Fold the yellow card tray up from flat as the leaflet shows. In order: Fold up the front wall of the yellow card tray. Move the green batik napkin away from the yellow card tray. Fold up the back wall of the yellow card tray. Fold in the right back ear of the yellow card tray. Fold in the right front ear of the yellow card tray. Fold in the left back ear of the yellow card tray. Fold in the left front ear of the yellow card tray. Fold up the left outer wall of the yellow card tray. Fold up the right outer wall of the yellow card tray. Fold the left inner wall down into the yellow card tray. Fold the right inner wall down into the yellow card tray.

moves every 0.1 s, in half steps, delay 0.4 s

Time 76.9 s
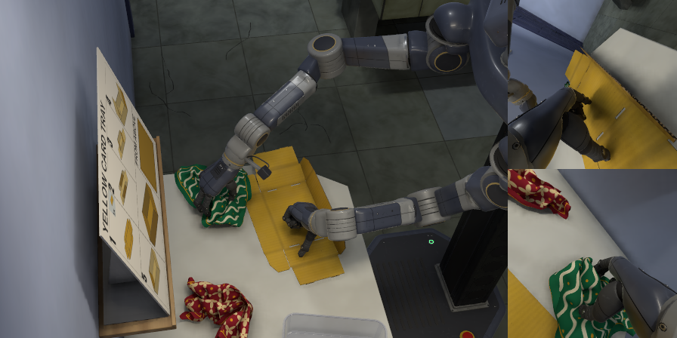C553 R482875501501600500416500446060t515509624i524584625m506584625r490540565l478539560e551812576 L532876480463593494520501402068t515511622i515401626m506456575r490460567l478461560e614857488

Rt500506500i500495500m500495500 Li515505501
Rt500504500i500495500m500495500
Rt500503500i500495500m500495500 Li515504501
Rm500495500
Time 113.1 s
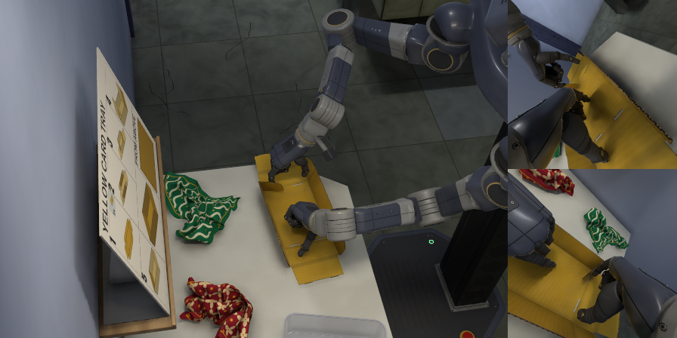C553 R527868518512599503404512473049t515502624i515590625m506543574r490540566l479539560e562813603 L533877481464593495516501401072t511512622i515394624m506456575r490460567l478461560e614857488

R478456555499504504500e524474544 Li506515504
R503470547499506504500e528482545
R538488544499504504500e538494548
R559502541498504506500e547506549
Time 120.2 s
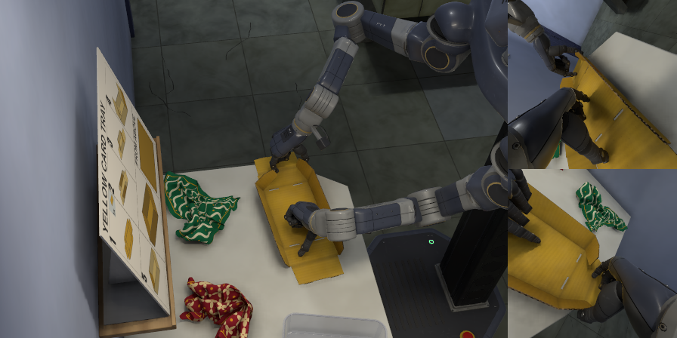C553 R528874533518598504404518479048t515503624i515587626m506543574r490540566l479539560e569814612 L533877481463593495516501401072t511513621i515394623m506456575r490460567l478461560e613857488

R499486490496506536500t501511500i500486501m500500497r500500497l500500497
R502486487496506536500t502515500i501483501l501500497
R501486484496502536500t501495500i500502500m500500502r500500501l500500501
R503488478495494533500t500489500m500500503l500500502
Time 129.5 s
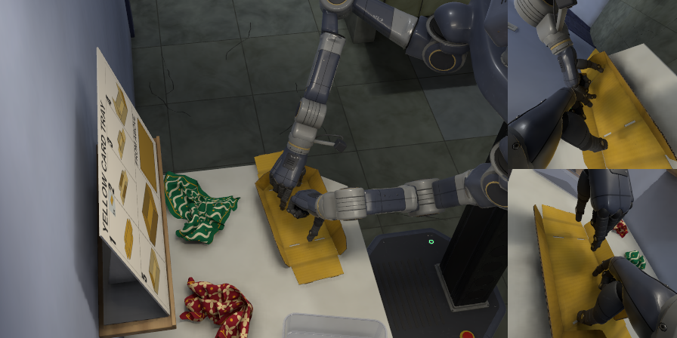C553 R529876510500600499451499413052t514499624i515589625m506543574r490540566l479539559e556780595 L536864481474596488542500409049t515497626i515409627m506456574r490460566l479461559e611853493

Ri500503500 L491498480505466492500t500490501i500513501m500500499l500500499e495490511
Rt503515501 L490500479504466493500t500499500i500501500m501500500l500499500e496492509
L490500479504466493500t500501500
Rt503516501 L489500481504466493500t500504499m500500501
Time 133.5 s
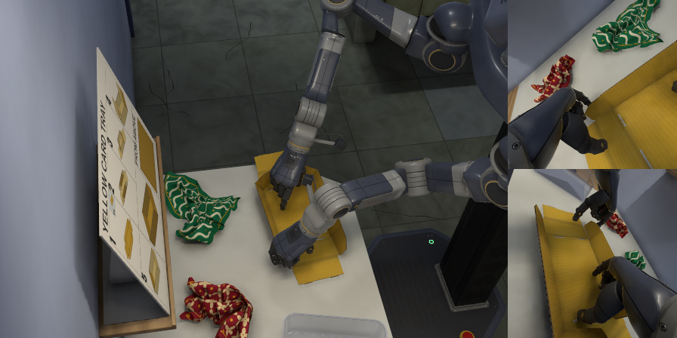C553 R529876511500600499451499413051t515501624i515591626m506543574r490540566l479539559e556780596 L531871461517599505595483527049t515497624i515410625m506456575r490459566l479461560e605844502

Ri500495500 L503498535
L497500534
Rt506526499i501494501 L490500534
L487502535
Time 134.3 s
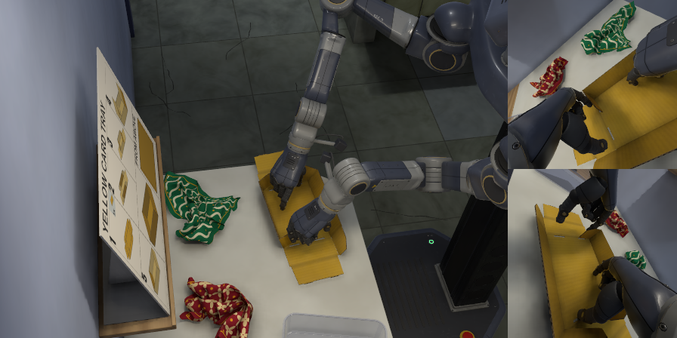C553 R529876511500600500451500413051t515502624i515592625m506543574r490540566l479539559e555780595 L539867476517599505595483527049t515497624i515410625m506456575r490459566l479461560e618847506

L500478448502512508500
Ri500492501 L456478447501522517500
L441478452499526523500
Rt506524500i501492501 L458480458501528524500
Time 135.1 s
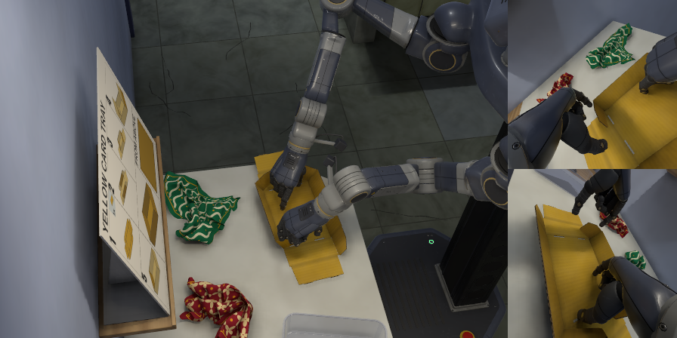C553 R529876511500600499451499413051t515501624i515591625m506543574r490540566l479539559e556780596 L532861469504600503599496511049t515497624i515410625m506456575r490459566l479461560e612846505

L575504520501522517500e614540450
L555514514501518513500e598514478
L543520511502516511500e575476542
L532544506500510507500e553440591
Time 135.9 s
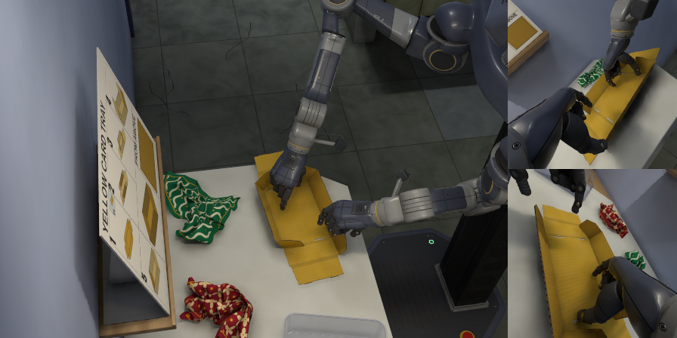C553 R529876510499600499451499413051t515501624i515590626m506543574r490540566l479539559e556780596 L557860475474596507594526477049t515497624i515410625m506456575r490459566l479461560e646857497

L437488490e440514482
L453488510e466500494
Ri500492500 L463492521t499499500e482492505
L470496528
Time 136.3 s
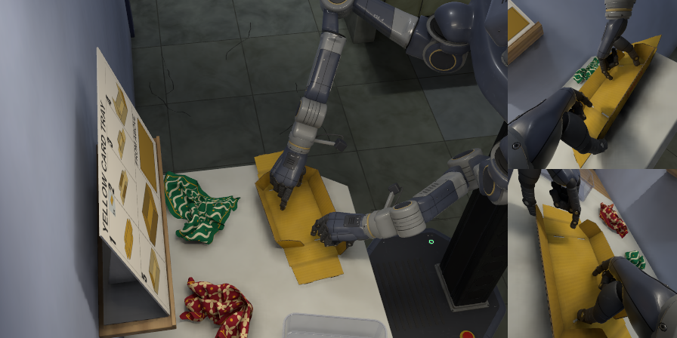C553 R529876511499600499451499413051t515501624i515591626m506543574r490540566l479539559e556780595 L551870472475597506594526477049t515497624i515410625m506456575r490459566l479461560e642848511

L476498530
L481500533t501498500
L485502533
L490504537
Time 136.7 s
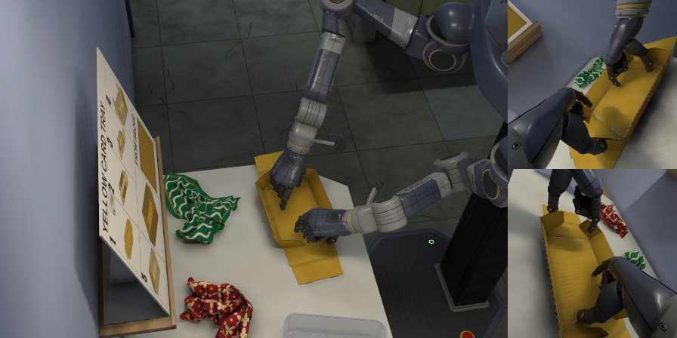C553 R529876510500600499451499413051t515501624i515590625m506543574r490540566l479539559e556780596 L541867475475597506594526477049t514498624i515410625m506456575r490459566l479461560e632849509

Ri501492501 L495506540t501499501
L492498512
L485486464
Ri501492501 L489486443501510498500t501500500
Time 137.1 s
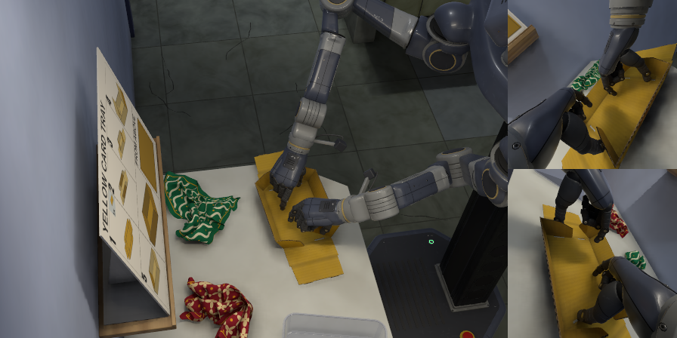C553 R529876510500600500451499413051t515501624i515590625m506543574r490540566l479539559e555780595 L538867484475597506594526477048t514496624i515410625m506456575r490459566l479461560e634846512

L506498454499524497500
L517506466498530496500t500501499
Rt505525499 L518508469498532496500
L516510468498534496500t500497496i500508489
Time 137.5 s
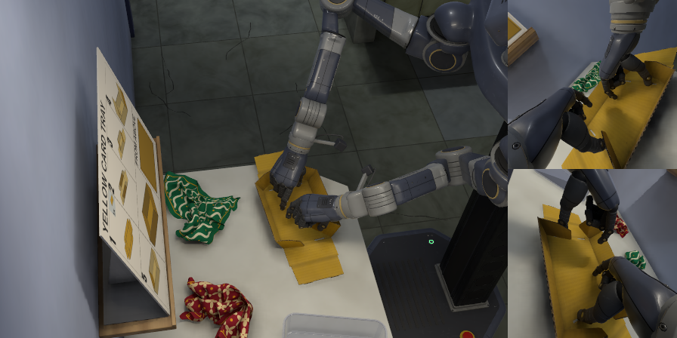C553 R529876511500600500451499413051t515501624i515591625m506543574r490540566l479539559e555780595 L537865481475597506594526476048t515496625i515410625m506456575r490459566l479461560e632846512

L513510465498534496500t501490488i501512482
L510510463496534495500t501489483
L505510463497534493500t500494489i500502493
L503510462499534494500t500497493i500500498
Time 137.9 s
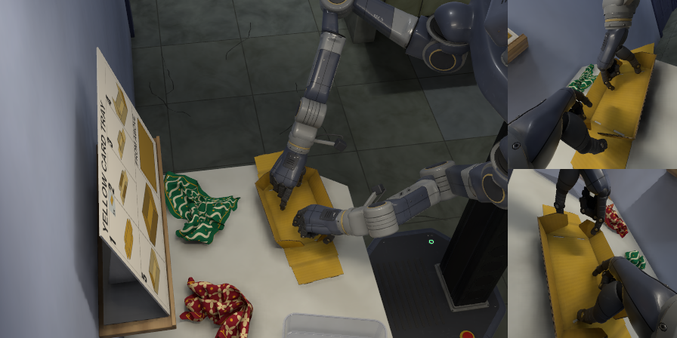C553 R529876511500600499451499413051t515501624i515590625m506543574r490540566l479539559e556780595 L541865474479597510586523455048t515496624i515411625m506456575r490459566l479461560e623851504

L501508462498534496500t499499500i500502499m500500499
L497506465498530496500t500495500i501507498m500500497r500500498l500499498e461504451
Rt505524500 L495504468498524499500t500498499i500502500m500500499r500501500l500499500e485520431
L498504470497522498500t500500498i500498501m500500501r500500501e512536408
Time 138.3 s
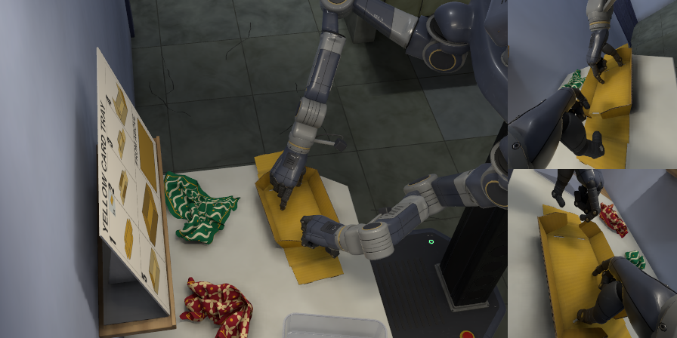C553 R529876511499600499451499413051t515501624i515591625m506543574r490540566l479539559e556780596 L544867467485598512572519433031t516485609i516422608m506456575r490459566l479461560e612853494

L501506472498522496500l500500501e524536394
Ri501492500 L502510468501520496500e523526395
Rt505524500i501492500 L500512467501520496500e516516406
Rt505524500 L501510477e510508440
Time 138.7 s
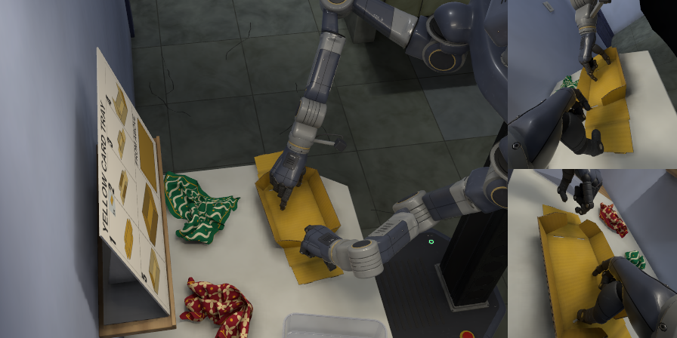C553 R529876511500600499451499413051t515501624i515590625m506543574r490540566l479539559e556780596 L544868460489599512556516419025t516482608i516426607m506456573r490460565l479460559e605855482

Rt505524500 L499504490500504500500e507502478
hold
hold
hold
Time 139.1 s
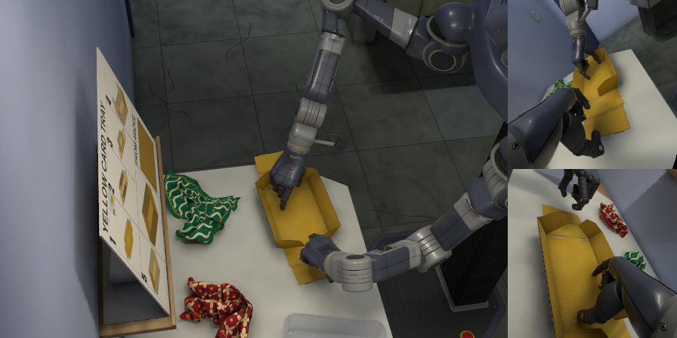C553 R529876510500600499451499413051t515500624i515590625m506543574r490540566l479539559e556780596 L546869453494599512544514411029t516483607i516423608m506456574r490460566l478461560e609861460

Ri500493501
L497502501
hold
Ri501493501
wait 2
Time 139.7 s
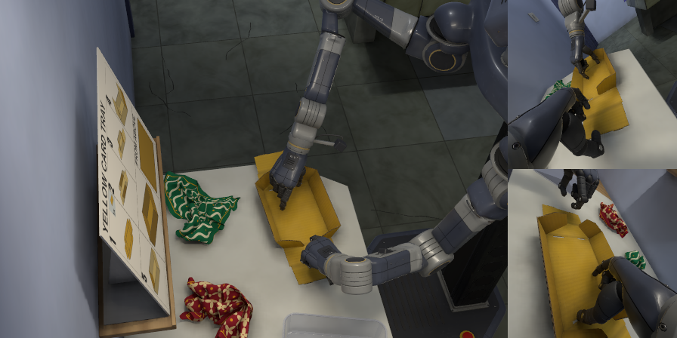C553 R529876510500600499451499413052t515500624i515590625m506543574r490540566l479539559e556780595 L546869453494599513543514411029t516483607i516423608m506456574r490460566l478461560e610861457

Ri501493501 L497532501
L499558502
L499558502
L497540501
Ri501494501 L496522502
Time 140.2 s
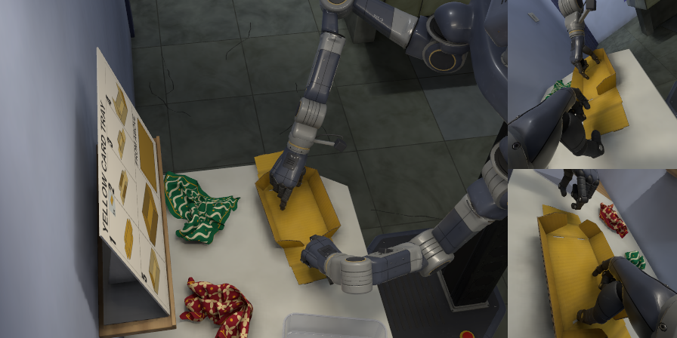C553 R529876510499600499451499413051t515500624i515590625m506543574r490540566l479539559e556780596 L546870453493599512543514411029t516483607i516423608m506456574r490460566l478461560e610861457

L495510504
L493510510
Rt505523500 L491510518
L491510521
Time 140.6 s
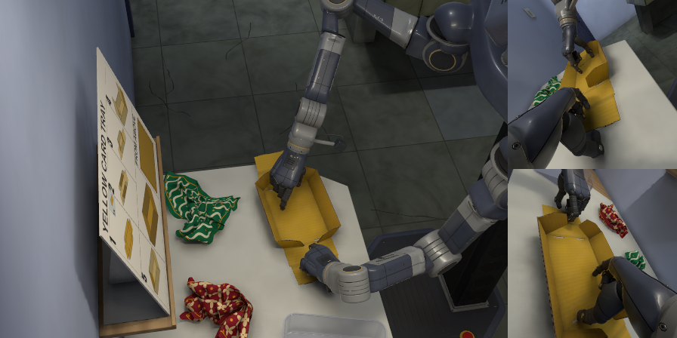C553 R529876510499600499451499413051t515500624i515590625m506543574r490540566l479539559e556780596 L546879454494599513543514411029t516483607i516423608m506456574r490460566l478461560e615863458

L491510521t501500500
L494508517
L493508515t502497499
L493506515t503495499
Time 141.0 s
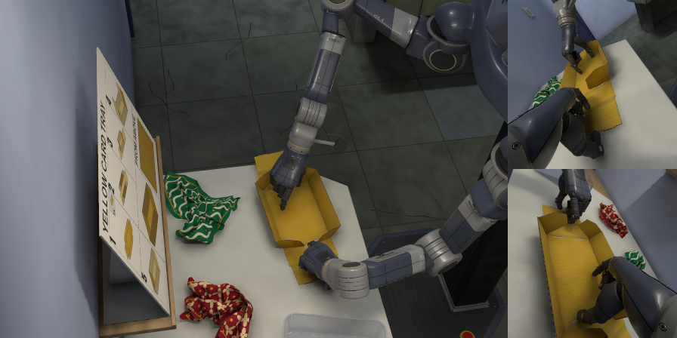C553 R529876510499600499451499413051t515501624i515590626m506543574r490540566l479539559e556780596 L545879455494599511544513411030t515485607i516423608m506456574r490460566l478461560e615863459

Ri501495501 L494504513
L494502513t503494498
L493500515t503493498
L494496517t503492497
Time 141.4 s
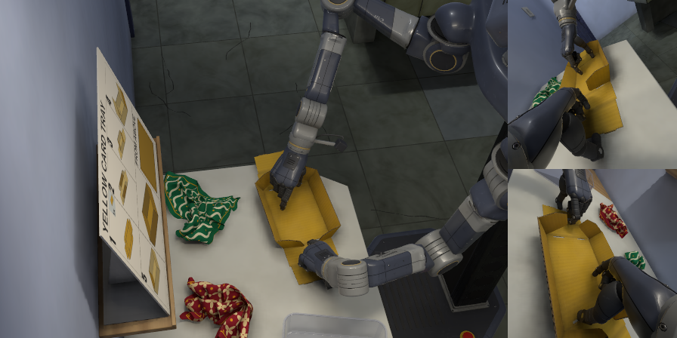C553 R529876510499600499451499413051t515500624i515590626m506543574r490540566l479539559e556780596 L545879456494599511544513411033t515487608i516423608m506456574r490460566l478461560e615863459

L492492519t503491496
Ri501496500 L491486521t503490495
L491482525
L489478531t503489494
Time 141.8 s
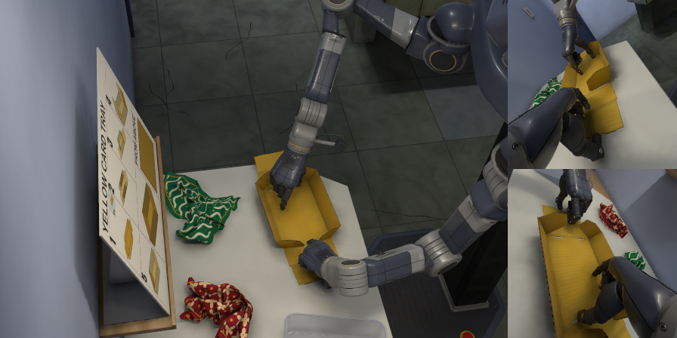C553 R529876510499600499451499413051t515500624i515589626m506543574r490540566l479539559e556780596 L545879456494599512544513411033t515488609i516423608m506456574r490460566l478461560e615863459

Ri502497500 L489480536501502498500t503489493
L490492534t503488493
Lt502490494
Ri502497501
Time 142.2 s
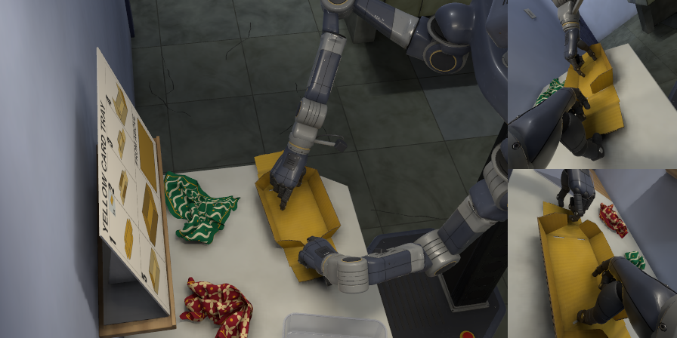C553 R529876510499600499451499413052t514500624i514589625m506543574r490540566l479539559e556780596 L545875457494599512544513411033t515487609i516423608m506456574r490460566l478461560e614863459

hold
Lt500504501
Lt499506502
Ri500495501 Lt499507502
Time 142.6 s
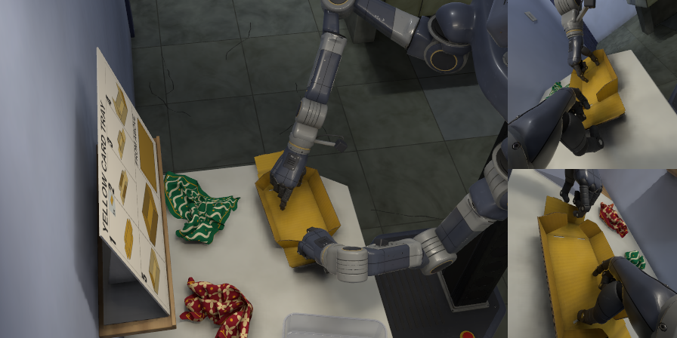C553 R529876510499600500451499413051t514501624i515591625m506543574r490540566l479539559e556780596 L544870460494599511543513411020t518474602i516423608m506456574r490460566l478461560e611861459

L497500498t498506502
Ri500495501 Lt499506501
Lt499505501
Ri500495501 Lt499504500
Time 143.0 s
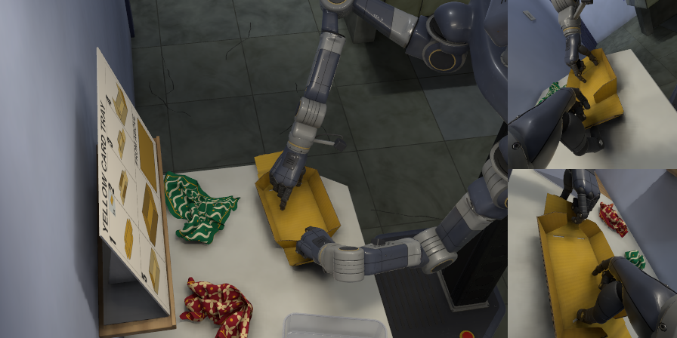C553 R529876511500600499451499413051t515501624i516591625m506543574r490540566l479539559e556780596 L544873462494599512543513411023t518478604i516423608m506456574r490460566l478461560e613862460

hold
Rt505522501
hold
Ri501495500 Lt500499500
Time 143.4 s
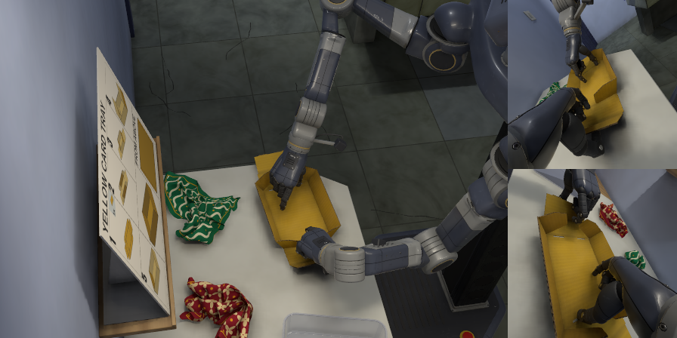C553 R529876511500600499451499413051t515501624i515591625m506543574r490540566l479539559e556780596 L544873462494599512543514411029t516484607i516423608m506456574r490460566l478461560e613862460

Rt505522500 L501502479
L509500453
L509518456
Rt505523500i500495501 L504544479
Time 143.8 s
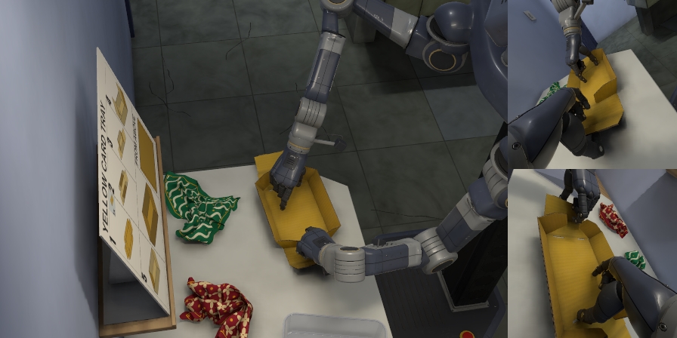C553 R529876510499600499451499413051t515501624i515590626m506543574r490540566l479539559e556780596 L544873461494599512543514411030t516485607i516423608m506456574r490460566l478461560e613862459

L498544499
L493524510
L491508521
L491504525
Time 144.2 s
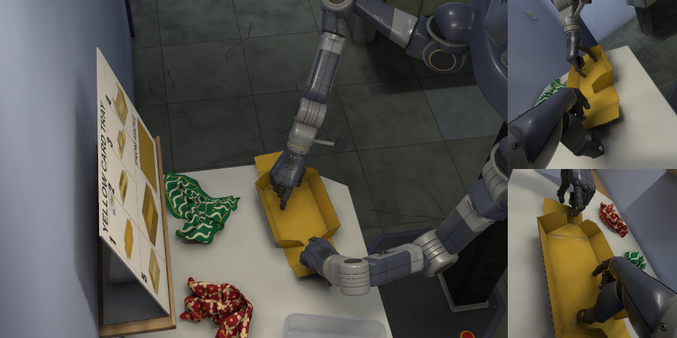C553 R529876510500600500451499413051t515501624i515590625m506543574r490540566l479539559e556780595 L546875454494599512543514411029t516484607i516423608m506456574r490460566l478461560e613862458

Rt505524500 L489502528
L488500530
Ri501496501 L488486526502500501500
L492466519504500501500
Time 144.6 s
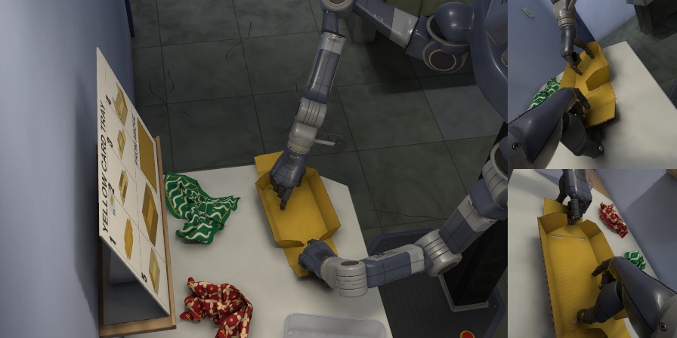C553 R529876510500600499451499413051t515501624i515590625m506543574r490540566l479539559e556780595 L545879457494599512543513411029t516484607i516423608m506456574r490460566l478461560e615863458

L492454519508500503500
Ri501496500 L490450520511500505500
Rt505525499 L489452528513500506500
L485454538515500507500t501500499
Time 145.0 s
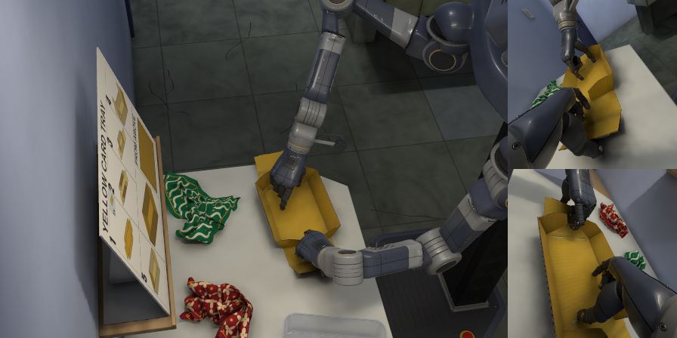C553 R529876510499600499451499413051t515501624i515590626m506543574r490540566l479539559e556780595 L543877463494599513543514411029t516484607i516423608m506456574r490460566l478461560e615863460

L483460544517500506500
L484468547519500508500
L485478550519500508500
L485488550521500509500e512506518
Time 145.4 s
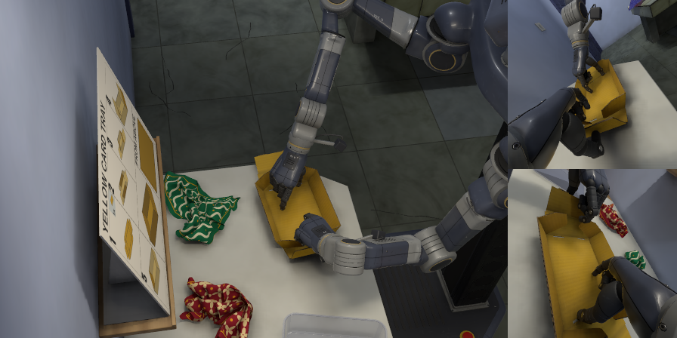C553 R529876511500600500451499413051t515501624i515590625m506543574r490540566l479539559e556780596 L541864470489597522542525413029t516484607i516423608m506456574r490460566l478461560e612862461

Ri500495501 L485494545522500510500r500501499e517506518
L486498541521498509500t500499500
Rt505524500 L493478507515498507500
Ri500494501 L505452463
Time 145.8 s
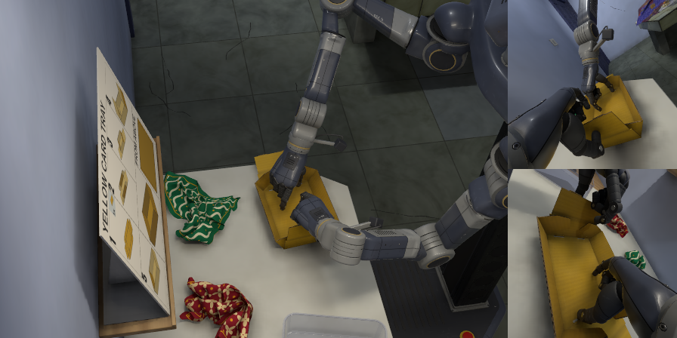C553 R529876511500600500451499413051t515501624i515591625m506543574r490540566l479539559e556780595 L539858480484593533540537416029t516484607i516423608m506456574r490459566l478461560e612862462

Rt505523500 L508456455
L503482478t500501500
hold
hold
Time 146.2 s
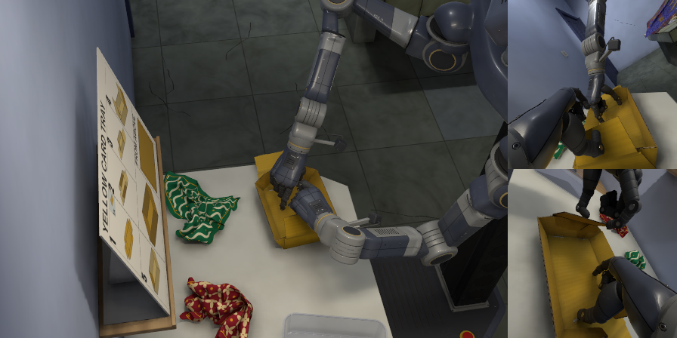C553 R529876511500600499451499413050t515502624i515591625m506543574r490540566l479539559e556780595 L537854485478587545538550422028t516483607i516423608m506456574r490460566l478461560e614863465

hold
Ri501495500 L505504460494492491500t499505506i499494508
L514506423488484485500t499509513i499487517
L518506409486480481500t497511516
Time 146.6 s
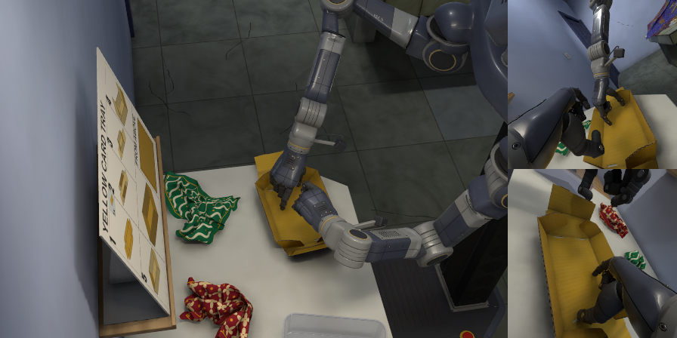C553 R529876510500600499451499413051t515501624i515590626m506543574r490540566l479539559e556780596 L538849481478587545538550422029t516483607i516423608m506456574r490460566l478461560e611861464

Rt505523500i501494501 L518508409484480480500t499508511i500494508e490496465
L517506411483480482500t501504505e496496447
L517510415483480482500e504498443
L515526426483480482500t502501500e514502452
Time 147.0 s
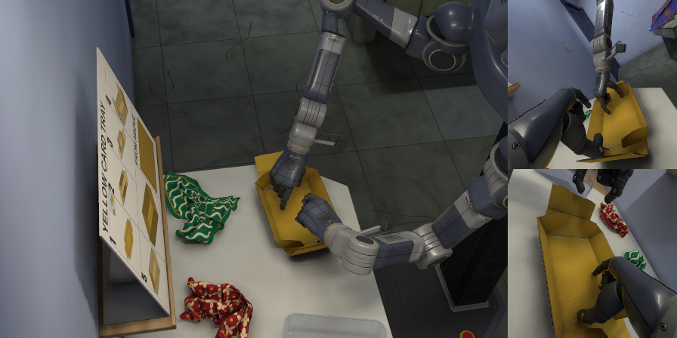C553 R529876510500600500451499413051t515501624i515590625m506543574r490540566l479539559e556780595 L541850470481590538547542423041t516490616i515412621m506456574r490460566l478461560e610861462

L511546443485482483500t500501500e525508473
L504572472490486486500t499501500
L497586501494492491500
L488558533
